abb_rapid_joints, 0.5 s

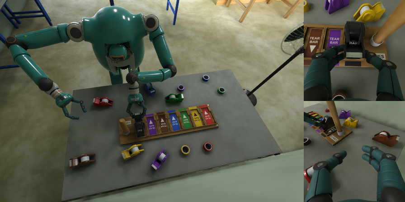R joints 39 92 -43 116 109 -15 64, 508 -269 136, 63 60 -50, 68 -73 -1, 37, tips 0 -28 146, 12 26 146, -12 27 147. L joints 60 29 -46 108 19 -95 153, 555 56 83, 67 -1 -74, -1 -100 0, 38, tips 0 27 145, 12 -28 146, -12 -28 146. Torso joints 472. Base. Camera 915 56 879, -49 12 -87, 19 98 3
T_ROB_R: MoveAbsJ [38.8,92.1,-42.8,116.3,109.2,-14.7,64.0], vmax, fine, tool0;
T_ROB_R: g_MoveTo 36.8;
T_ROB_R: Set_thumb [0.0,-27.5,145.7];
T_ROB_R: Set_index [11.5,26.0,146.5];
T_ROB_R: Set_middle [-11.5,26.6,146.9];
T_ROB_L: MoveAbsJ [60.4,28.8,-46.1,108.2,19.3,-95.3,153.3], vmax, fine, tool0;
T_ROB_L: g_MoveTo 38.4;
T_ROB_L: Set_thumb [0.0,27.4,144.8];
T_ROB_L: Set_index [11.5,-28.2,146.1];
T_ROB_L: Set_middle [-11.5,-28.0,146.1];
Set_torso [471.9];
Set_base [0.0,0.0,0.0];

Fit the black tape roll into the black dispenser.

T_ROB_R: MoveAbsJ [38.7,92.1,-42.8,116.2,109.2,-14.7,63.9], vmax, fine, tool0;
T_ROB_R: g_MoveTo 37.1;
T_ROB_R: Set_thumb [0.0,-27.5,145.8];
T_ROB_R: Set_index [11.5,25.8,146.2];
T_ROB_R: Set_middle [-11.5,27.0,147.0];
T_ROB_L: MoveAbsJ [58.8,28.3,-47.1,107.3,17.4,-93.3,153.6], vmax, fine, tool0;
T_ROB_L: g_MoveTo 23.6;
T_ROB_L: Set_thumb [0.0,3.6,136.6];
T_ROB_L: Set_index [11.5,-8.4,140.2];
T_ROB_L: Set_middle [-11.5,-9.0,141.0];
